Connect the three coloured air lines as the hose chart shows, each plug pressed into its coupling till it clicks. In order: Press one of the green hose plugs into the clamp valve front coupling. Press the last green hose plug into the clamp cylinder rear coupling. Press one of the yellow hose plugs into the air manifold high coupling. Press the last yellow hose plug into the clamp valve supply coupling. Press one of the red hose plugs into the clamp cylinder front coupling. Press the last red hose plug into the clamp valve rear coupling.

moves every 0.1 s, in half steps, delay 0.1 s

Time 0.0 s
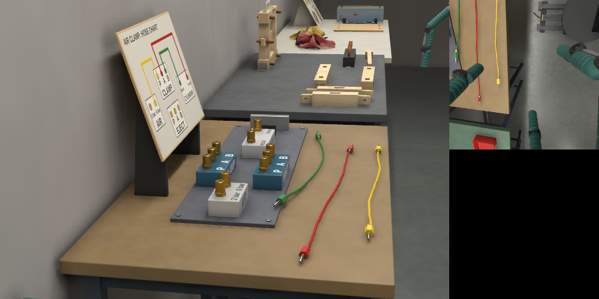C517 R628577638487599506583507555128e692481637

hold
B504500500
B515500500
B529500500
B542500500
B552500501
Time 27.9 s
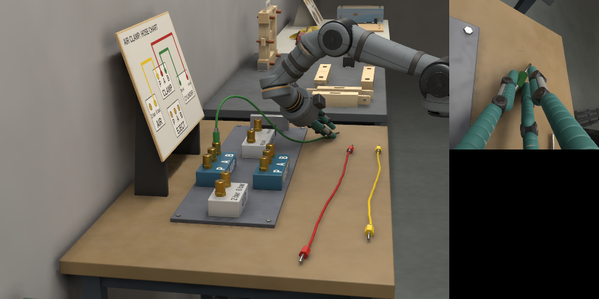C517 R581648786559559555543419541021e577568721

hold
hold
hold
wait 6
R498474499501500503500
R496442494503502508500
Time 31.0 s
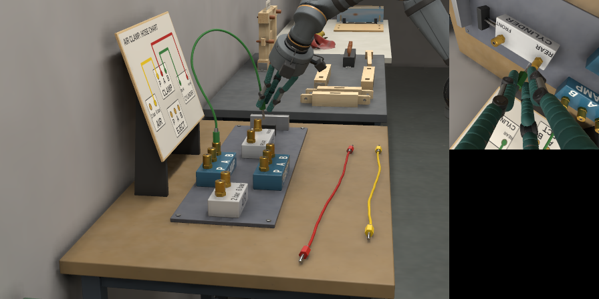C517 R528614732461583541566556450020e605531678

R469516509496506513500
R490506506
hold
R502500501
hold
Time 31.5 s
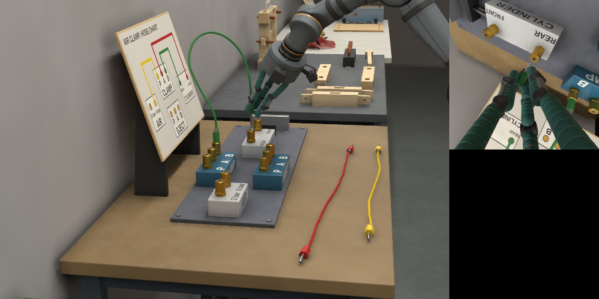C517 R524616733457581540561559447020e603533679

hold
hold
R501500503
hold
hold
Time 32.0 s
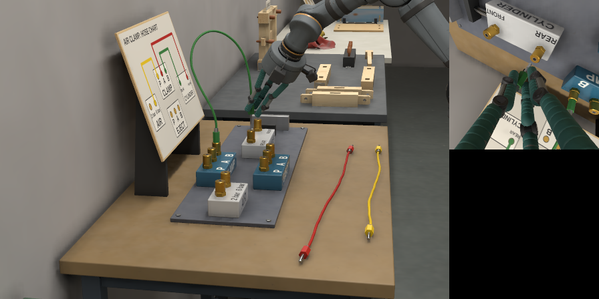C517 R524616734457581540561559447020e603533679

hold
hold
hold
R501510498499498502500
R500522496
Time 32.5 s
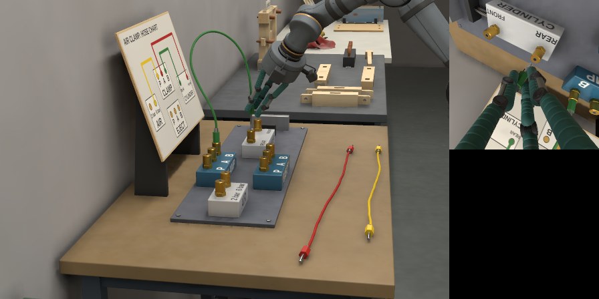C517 R524617734457581540561559447020e603533680

R499522497
R499518497
R501518498
R502516501
R502510501
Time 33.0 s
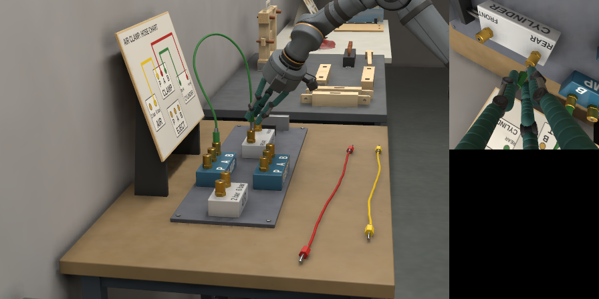C517 R524623733456581540561559447020e602535680

hold
R500502500500500500500
hold
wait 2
R500520500
R500538500
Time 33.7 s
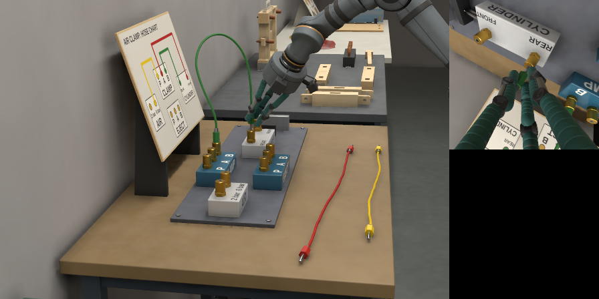C517 R524623733456580540561559447020e602536680

R500548500
R501550498
R500544500
R501528498
R501514498
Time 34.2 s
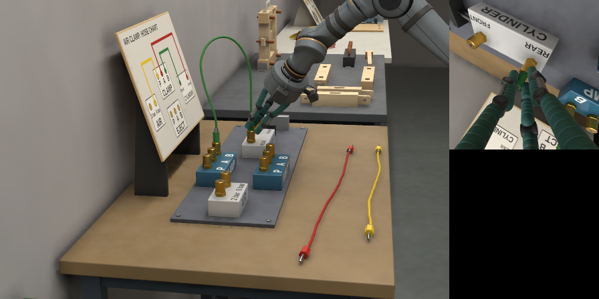C517 R524628734454579541559562449020e601539680

R501500498
R501496498
hold
hold
hold
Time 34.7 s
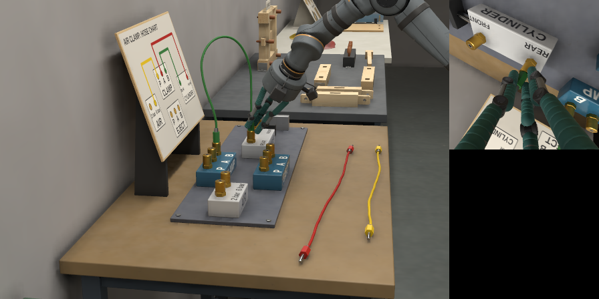C517 R524628734456581540561559447020e600538680

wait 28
R500498500
R500500500500500500516
hold
hold
R502502501
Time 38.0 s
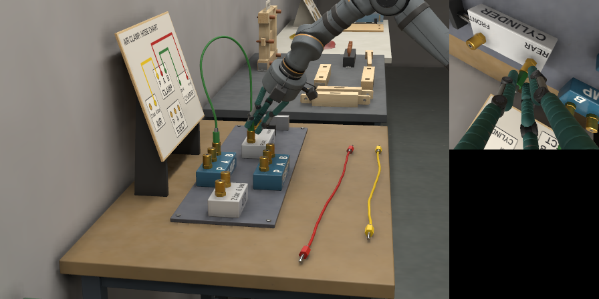C517 R523628734456581540561559447028e600538681

hold
hold
R504498497
R513482487
R526462470
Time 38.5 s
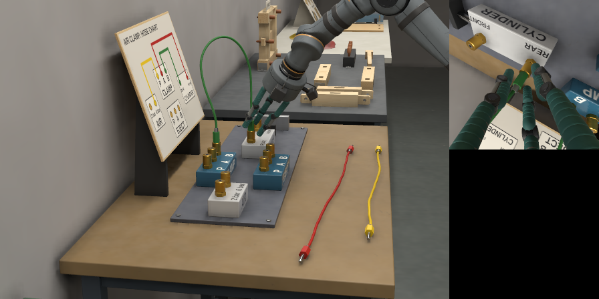C517 R524628733456581540561559447036e602536679

R538452450497502501500
R547452432491504500500
R553458417478510500500
R556466405465516503500
R558476397457520501500
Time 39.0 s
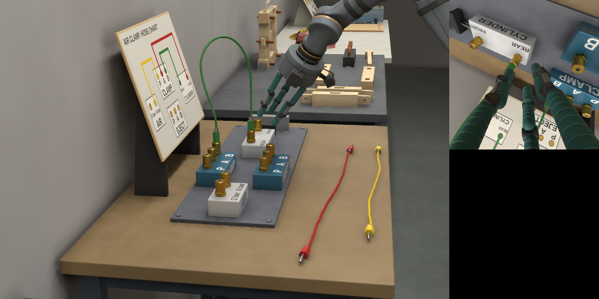C517 R536615716457584533557554438036e617525669

R557482390453522499500
R556490387453522496500
R554496386452522494500e542490474
R553500385450524493500
R554504384451524491500
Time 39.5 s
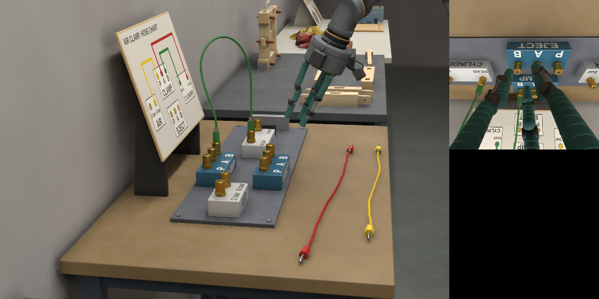C517 R552612686462592504541521411036e631520661

R553510385452524489500
R551514385453524488500
R549518384453524486500
R549522384454524484500
R547528387453522481500
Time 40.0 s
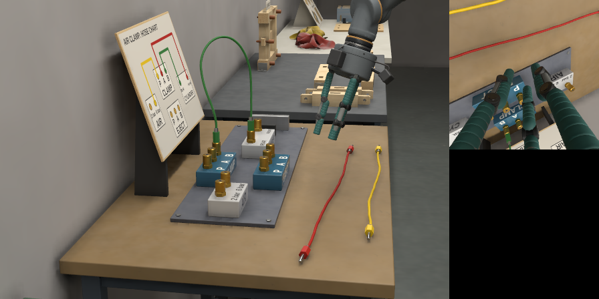C517 R566615655469591473519478404036e637518657

R545534388454522479500
R542540389455522478500
R540546393456520476500
R532552404460518478500
R525556419465516480500e436540508
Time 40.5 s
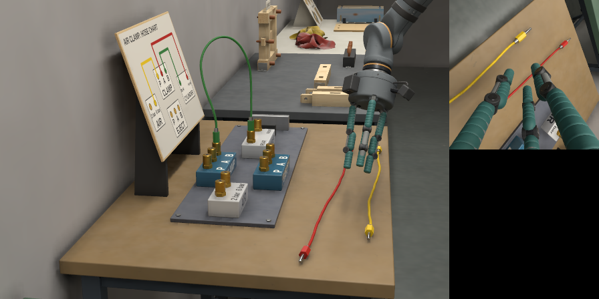C517 R578625626478579443493441420036e628522657

R514556440474512485500e441546506
R507552459485506490500
R504532479493504496500
R500510496498502499500
R500500500
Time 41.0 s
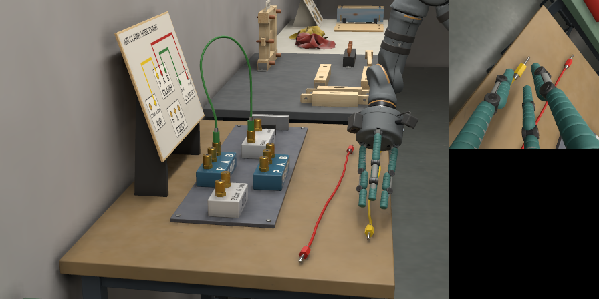C517 R581637614480571433480430432036e618530658

R500500500
hold
hold
hold
R499498497
hold
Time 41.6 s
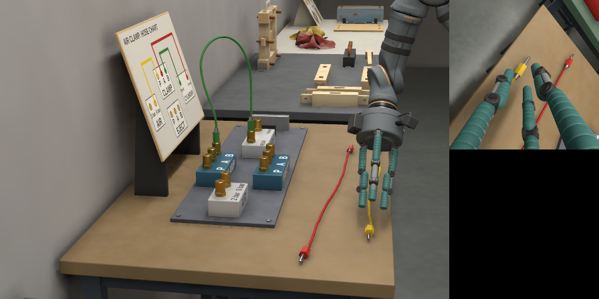C517 R581637614481571433480430431036e618530658

hold
hold
R495518484487496503500
R487536467477494506500
R486542466477494506500
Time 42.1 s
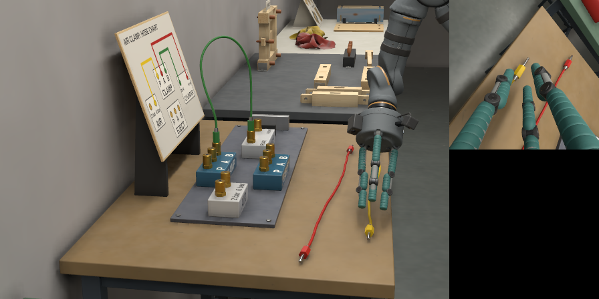C517 R580639611481567428482426435036e611537660

R490536470481494506500
R495526479489498504500
R497518487495500502464
R500514496
R500510500
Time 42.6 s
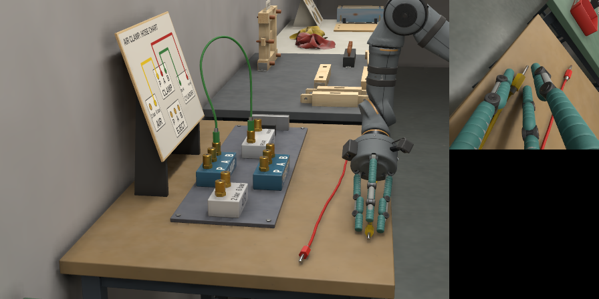C517 R578647605482557420487418444034e603547662

hold
hold
R499504497
hold
hold
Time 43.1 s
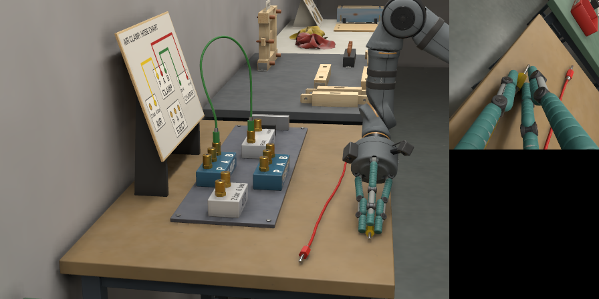C517 R578648606481557420487418445021e603548662

hold
hold
hold
hold
hold
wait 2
